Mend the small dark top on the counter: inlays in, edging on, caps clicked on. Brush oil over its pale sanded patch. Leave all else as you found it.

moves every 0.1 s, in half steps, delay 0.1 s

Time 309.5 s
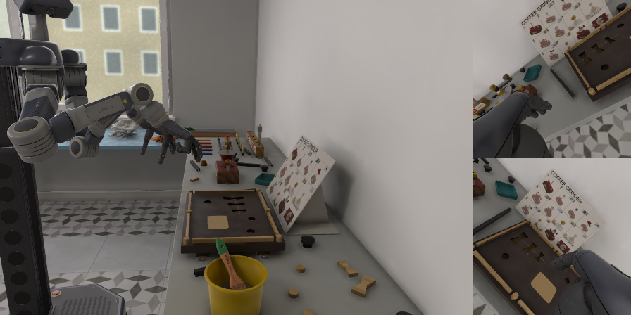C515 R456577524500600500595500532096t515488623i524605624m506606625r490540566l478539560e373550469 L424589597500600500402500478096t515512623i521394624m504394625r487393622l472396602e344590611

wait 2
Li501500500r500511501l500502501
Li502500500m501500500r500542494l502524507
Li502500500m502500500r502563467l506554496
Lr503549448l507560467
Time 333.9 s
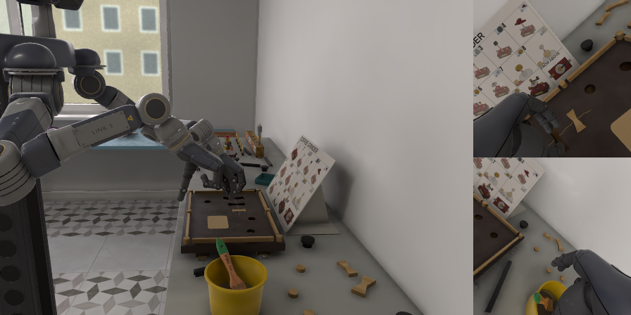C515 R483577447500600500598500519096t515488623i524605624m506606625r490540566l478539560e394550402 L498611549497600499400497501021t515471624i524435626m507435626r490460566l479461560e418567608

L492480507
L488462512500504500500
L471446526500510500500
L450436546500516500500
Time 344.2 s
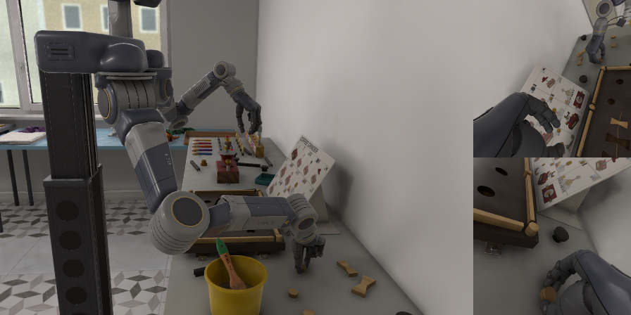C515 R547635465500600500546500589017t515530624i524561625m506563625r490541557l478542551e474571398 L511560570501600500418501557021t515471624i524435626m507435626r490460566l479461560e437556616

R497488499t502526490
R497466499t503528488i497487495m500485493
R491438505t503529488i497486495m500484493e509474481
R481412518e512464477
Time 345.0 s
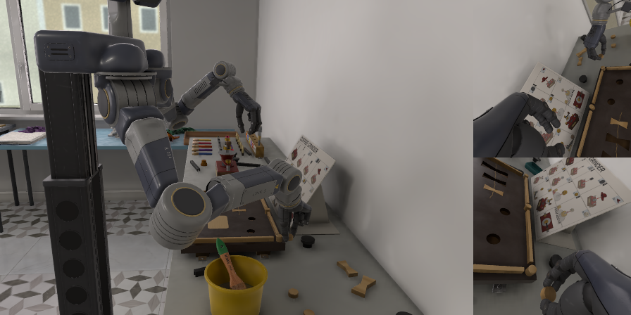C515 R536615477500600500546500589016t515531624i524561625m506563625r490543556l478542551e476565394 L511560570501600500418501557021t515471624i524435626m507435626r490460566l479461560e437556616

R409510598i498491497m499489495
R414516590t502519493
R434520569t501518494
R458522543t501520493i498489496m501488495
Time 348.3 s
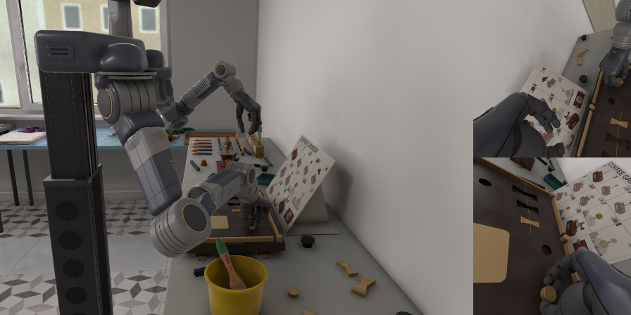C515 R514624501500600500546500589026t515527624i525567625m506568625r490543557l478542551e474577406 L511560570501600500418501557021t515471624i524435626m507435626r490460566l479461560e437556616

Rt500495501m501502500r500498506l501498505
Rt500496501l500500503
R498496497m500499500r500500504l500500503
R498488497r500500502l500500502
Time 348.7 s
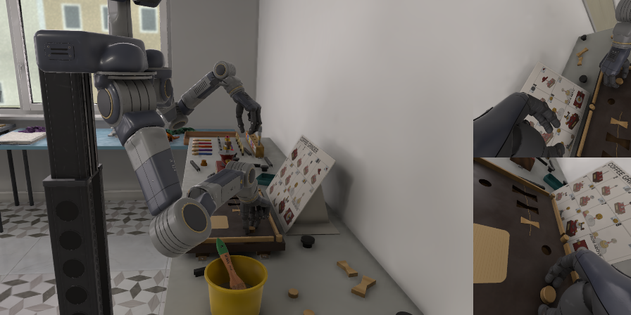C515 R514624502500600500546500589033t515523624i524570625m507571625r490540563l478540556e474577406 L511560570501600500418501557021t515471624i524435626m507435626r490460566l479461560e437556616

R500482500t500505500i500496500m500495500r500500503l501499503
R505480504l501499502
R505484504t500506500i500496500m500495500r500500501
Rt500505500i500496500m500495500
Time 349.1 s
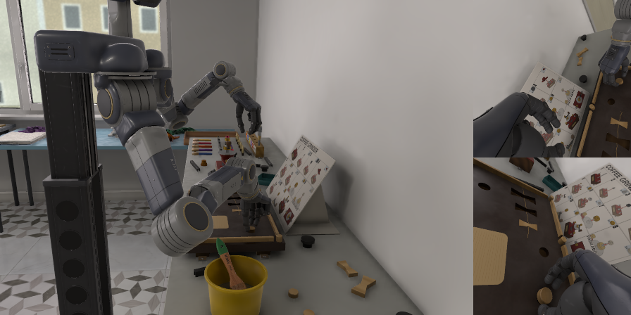C515 R514621502500600500546500589028t515524625i524567625m507567625r490540566l479539560e476576406 L511560570501600500418501557021t515471624i524435626m507435626r490460566l479461560e437556616

Rt500505500i500496500m500495500
Rt500505500i500496500m500495500
Rt500505500i500496500m500495500
Rt500505500i500496500m500495500
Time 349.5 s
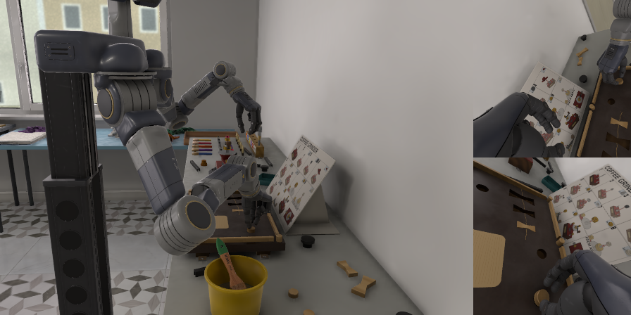C515 R515620502500600500546500589015t515531625i524562625m507560625r490540566l479539560e476576406 L511560570501600500418501557021t515471624i524435626m507435626r490460566l479461560e437556616

R499500498t500505500i500496500m500495500
R499502498t500505500i500496500m500495500
R499504498t500505500i500496500m500495500
R497506499t500505500i500495500m500496500
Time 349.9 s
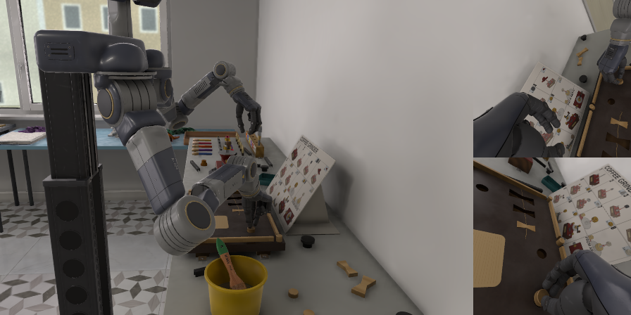C515 R515620502500600500546500589005t515537625i524558625m507554625r490540566l479539560e476576406 L511560570501600500418501557021t515471624i524435626m507435626r490460566l479461560e437556616

R497510499t500505500i500495500
R498514497t500503500
R499518494t500506498i499498499m499497499r500500499l500500499
R498522497t500508497i499498499m499496498r500500497l500500497
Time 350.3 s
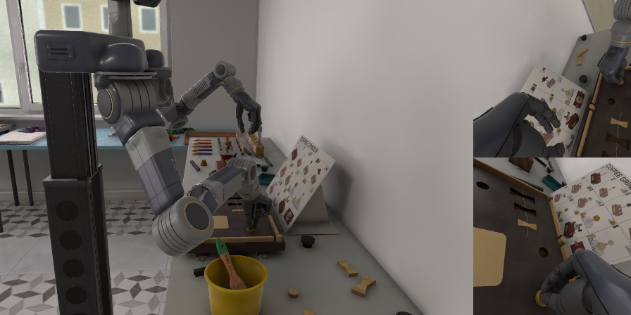C515 R515623502500600500546500589000t515541625i524552626m507551626r490540566l479539560e475577406 L511560570501600500418501557021t515471624i524435626m507435626r490460566l479461560e437556616

R499524494m500495498
R498530492m500497498r500500497l501500497
R499534494r500500497
R499536494r500500497l501501498
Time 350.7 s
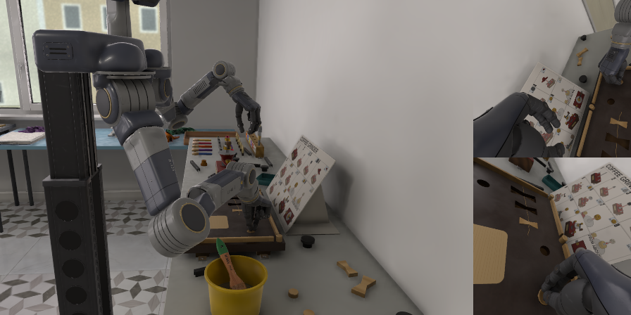C515 R514624502501600501546498589000t515544624i524553625m506550625r490540562l479539556e474577406 L511560570501600500418501557021t515471624i524435626m507435626r490460566l479461560e437556616

Rr500500497l500501498
R499536491r500501498
hold
Rr499501499l500501499
hold
R500518496497500502500
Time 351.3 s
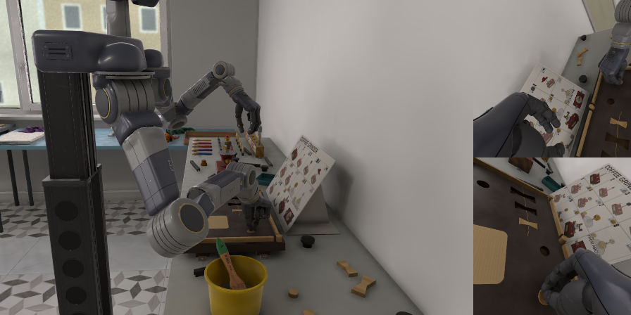C515 R514624502501600502546498589000t515545623i524552625m506551625r490541559l478541553e474577406 L511560570501600500418501557021t515471624i524435626m507435626r490460566l479461560e437556616

R498484501498500501500
R520458486502500499500t500499500i500502500m500501500r500501500
R558448452t499480504i502519503m501521504r500500502l500500502
R585464424t499458503i502535503m501536503r500500504l501498505
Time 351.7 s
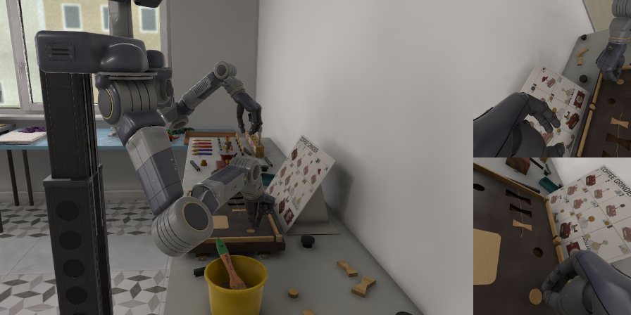C515 R518619500501600502546498589000t516543624i524555626m506552625r490542559l478541553e475576405 L512560570500600500418501557021t515471624i524435626m507435626r490460566l479461560e437556616

R599482416500502500500t500454499i501540499m500544499l500499504
R605496415500504500500i498528497r500500502
R606506417500506500500t500486497r500500502l500500502e521468488
R605512418499508498500i499504499r500500502l501499502
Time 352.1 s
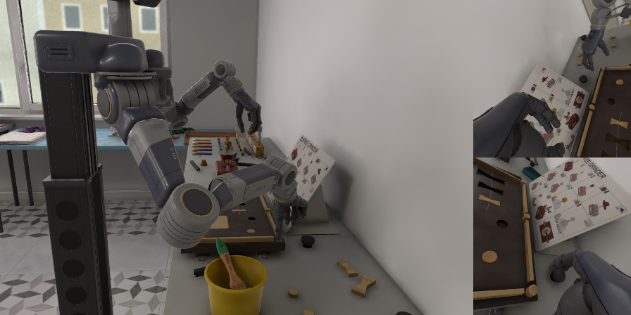C515 R540616481500600502548498588087t515496625i524598626m507598626r490541563l478540558e479567398 L511560570501600500418501557021t515471624i524435626m507435626r490460566l479461560e437556616

R603516419497510499500r500500502l501500501
R601522420498512501500l501500501
R601528420500514500500r500499501
R598532422499516498500e541486530
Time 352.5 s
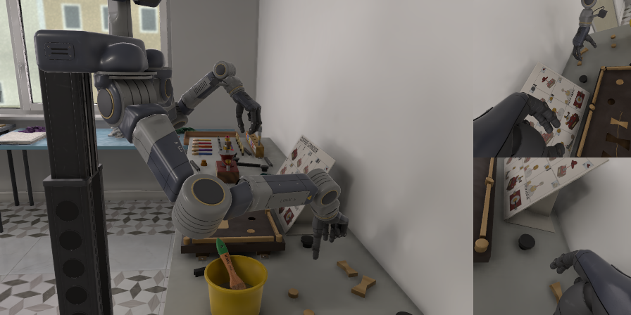C515 R563620463500600502554499584092t515493624i524600626m507600625r490541565l479539559e485563399 L511560570501600500418501557021t515471624i524435626m507435626r490460566l479461560e437556616

R589532427497516499500
R574524440497514499500
R550518459497510499500
R527510475497506499500
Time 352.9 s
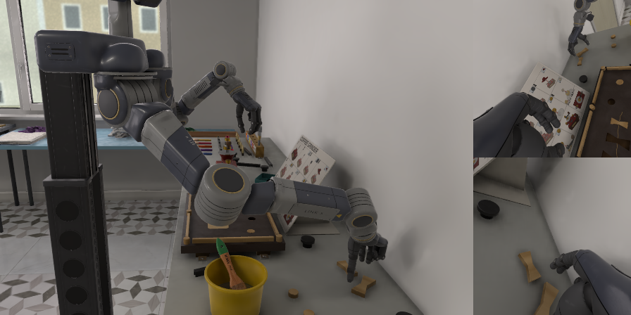C515 R582626449500600501563500578092t515493624i524600626m507600625r490540566l479539560e494560407 L511560570501600500418501557021t515471624i524435626m507435626r490460566l479461560e437556616

hold
hold
hold
hold
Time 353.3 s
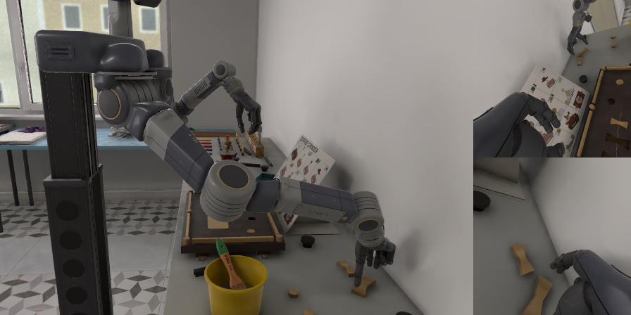C515 R584626447500600500564500577092t515493624i524600626m507600625r490540566l479539560e496559410 L511560570501600500418501557021t515471624i524435626m507435626r490460566l479461560e437556616

R497510499
R497520499
R498524501
R498524501500502500500t500505500i500496500m500496500
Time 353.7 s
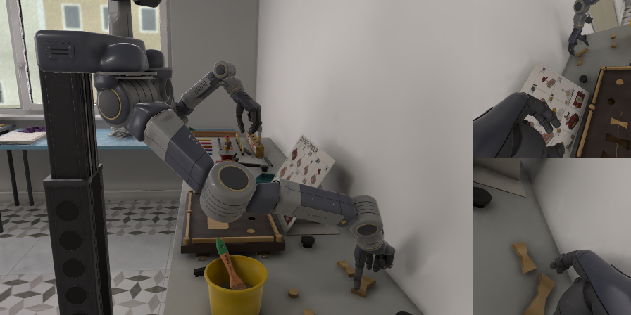C515 R584630447500600500564500577092t515493624i524600626m507600625r490540566l479539560e496560411 L511560570501600500418501557021t515471624i524435626m507435626r490460566l479461560e437556616

R497524499t500506500m500495500
R497520499t500505500i500496500m500495500
R497512499t500505500i500496500m500495500
R497504499t500505500i500496500m500495500
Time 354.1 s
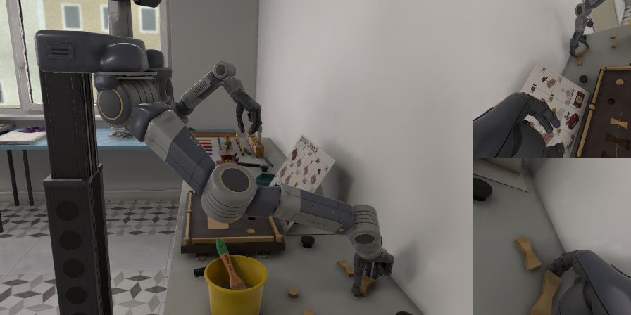C515 R584634447500600500565500576079t515500624i524594626m507594625r490540566l479539560e497562414 L511560570501600500418501557021t515471624i524435626m507435626r490460566l479461560e437556616

Rt500505500i500496500m500495500
Rt499500500i500501500m500495500
Rt500506500i500499500m500498500
Rt501516501i499494501m500494500r500500498l500500498
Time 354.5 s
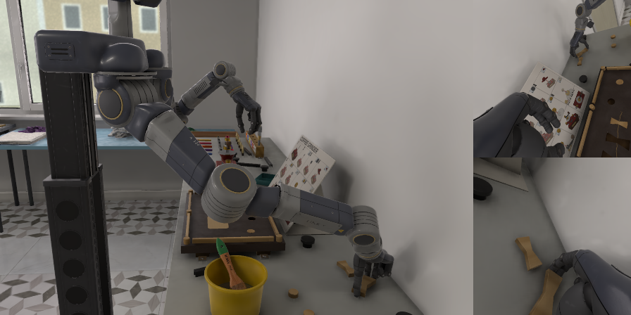C515 R584634447500600500565500576075t515502624i524593626m507592625r490540566l479539560e496562414 L511560570501600500418501557021t515471624i524435626m507435626r490460566l479461560e437556616

Rt501525499i499489500m500490499r500500497
Rt501525499i499488500m499488499r500500497l501500497
Ri499488500m499487499r500500497
Rr500500497l501500498
R497496499r500500497l500500498
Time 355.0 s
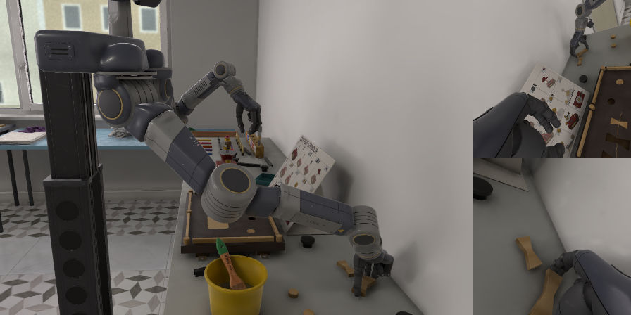C515 R584634447500600500565500576073t515504625i523592625m506592625r490540562l479539556e496562414 L511560570501600500418501557021t515471624i524435626m507435626r490460566l479461560e437556616

R497478499m500488499r500500497l500500498
R497460499502500499500
R497452499r500501498l500501498
R497456499e502480480
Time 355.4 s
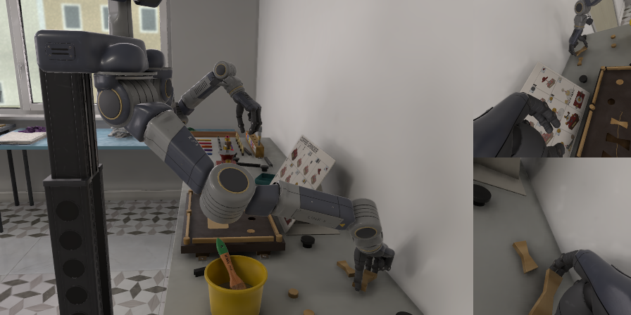C515 R584628447500600500565500576073t515504625i523592625m506592625r490540559l479540554e495560410 L511560570501600500418501557021t515471624i524435626m507435626r490460566l479461560e437556616

R497472499
R499490498r500501498l500501498
hold
R498498501
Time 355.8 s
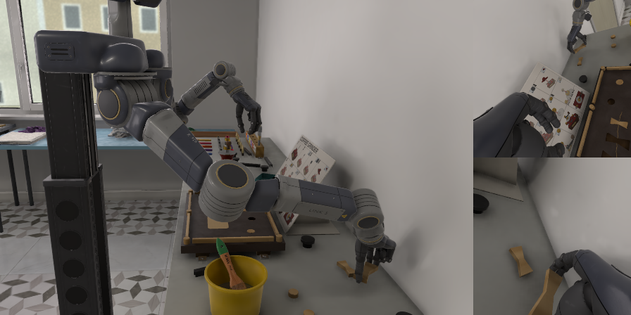C515 R584625447500600500565500576073t515504625i523592625m506592625r490541556l478541551e496558408 L511560570501600500418501557021t515471624i524435626m507435626r490460566l479461560e437556616

Rt500524498r499502499 B500501500
B500508500
B500520500
B500534500
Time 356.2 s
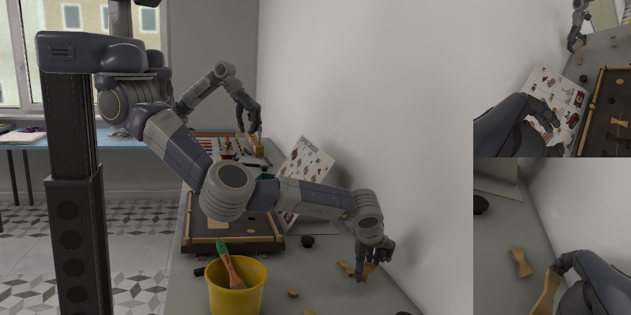C515 R584625448500600501565499576073t515504624i523592625m506592625r490543556l478541551e495558409 L511560571501600500418500557021t515471624i524435626m507435626r490460566l479461560e437556617

B500546500
B500553501
B500556501
B500555500
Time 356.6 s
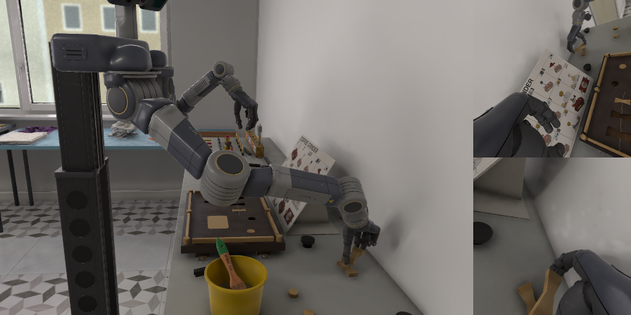C515 R582624470500600500565500576073t514504624i523592625m506592625r490543556l478541551e494558428 L509560593501600500418501557021t515471624i524435626m507435626r490460566l479461560e435556635

B500550500
B500540500
B500528500
B500514500
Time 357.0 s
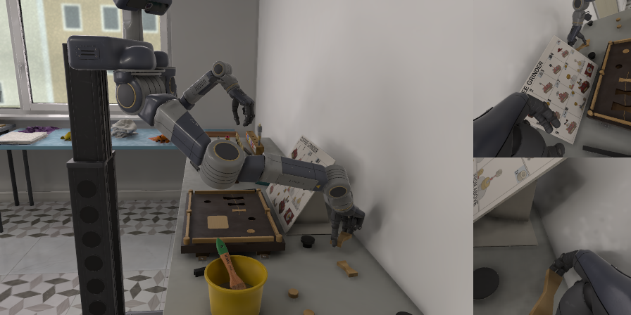C515 R580624492500600500565500576073t515504624i523592625m506592625r490543556l478541551e492558452 L507560615501600499418501557021t515471624i524435626m507435626r490460566l479461560e433556660

hold
hold
hold
hold
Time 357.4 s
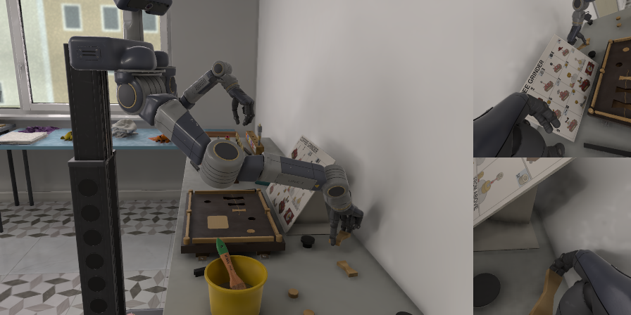C515 R580625491500600501565499576073t514504624i523592625m506592625r490543556l478541551e492558453 L507560614501600500418500557021t515471624i524435626m507435626r490460566l479461560e433556661

hold
hold
hold
hold
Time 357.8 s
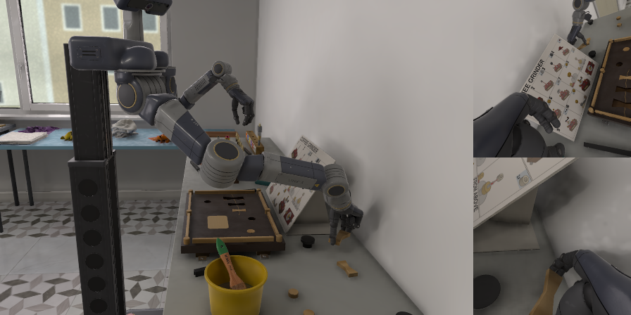C515 R580625492500600500565500576073t514504624i523592625m506592625r490543556l478541551e492558453 L507560615501600500418501557021t515471624i524435626m507435626r490460566l479461560e433556661

R498496497
R497478499
R497454499
R497422499
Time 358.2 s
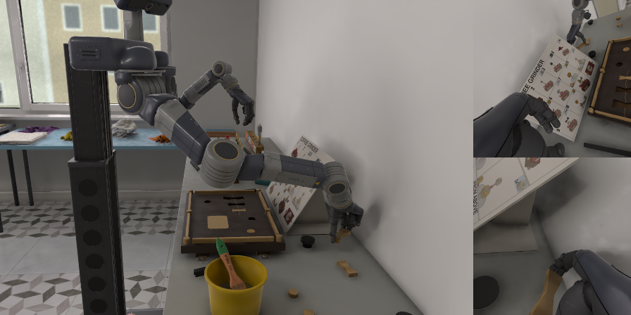C515 R580621492500600501565500576073t515504624i523592625m506592625r490543556l478541551e491558453 L507560615501600500418501557021t515471624i524435626m507435626r490460566l479461560e433556661

R497396499e504456472
R497378499e509444472
R494372501e508442474
R480370509500502500500e503446473
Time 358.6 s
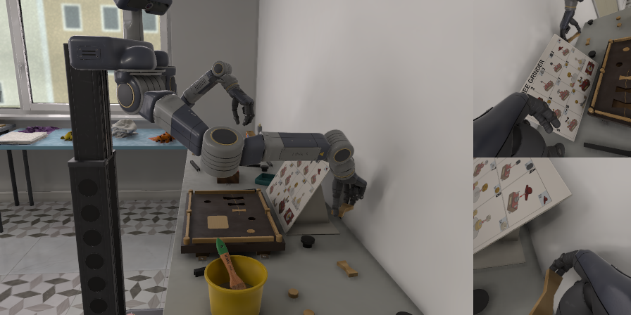C515 R580595492500600500565500576073t514504624i523592625m506592625r490543556l478541551e492546445 L507560615501600500418501557021t515471624i524435626m507435626r490460566l479461560e433556661

R464378521500506500500e493448469
R433404537501512502500e479458461
R408434552501516502500
R392466561501520502500
